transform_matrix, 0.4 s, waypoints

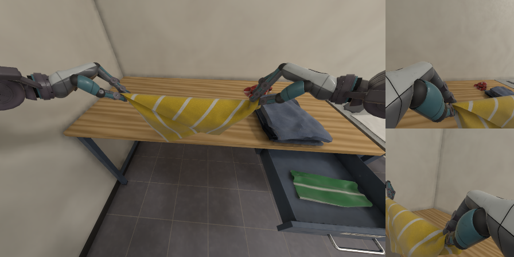R 608 -164 1105, 18 64 -75, 78 37 51, 0, tips 18 48 154, 30 60 154, 6 63 154. L 607 278 1100, 23 -71 -67, -94 2 -35, 0, tips 19 -47 154, 30 -62 155, 6 -59 154. Base. Head 5 45. Camera 236 7 1327, 70 6 -71, 9 -100 0
right matrix: -0.597 0.781 0.184 0.608 0.676 0.366 0.640 -0.164 0.433 0.506 -0.746 1.105; gripper: 0.000; thumb: 0.018 0.048 0.154; index: 0.030 0.060 0.154; middle: 0.006 0.063 0.154
left matrix: -0.261 -0.938 0.229 0.607 -0.708 0.024 -0.706 0.278 0.656 -0.347 -0.670 1.100; gripper: 0.000; thumb: 0.019 -0.047 0.154; index: 0.030 -0.062 0.155; middle: 0.006 -0.059 0.154
base: 0.000 0.000 0.000
head: 0.087 0.785

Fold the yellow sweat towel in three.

right matrix: -0.596 0.782 0.183 0.608 0.676 0.365 0.640 -0.164 0.433 0.505 -0.746 1.106; thumb: 0.025 0.082 0.140; index: 0.028 0.042 0.146; middle: 0.007 0.054 0.150
left matrix: -0.260 -0.938 0.230 0.607 -0.708 0.023 -0.706 0.278 0.657 -0.346 -0.670 1.100; thumb: 0.025 -0.080 0.140; index: 0.029 -0.041 0.146; middle: 0.007 -0.051 0.150
